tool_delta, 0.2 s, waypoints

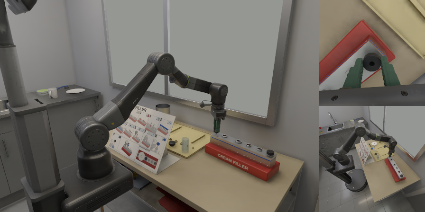R 311 524 1140, 0 100 0, -4 0 100, 30. Base. Camera 665, -1 32 95, 100 2 0

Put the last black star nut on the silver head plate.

R500500504500500500490 B500500500
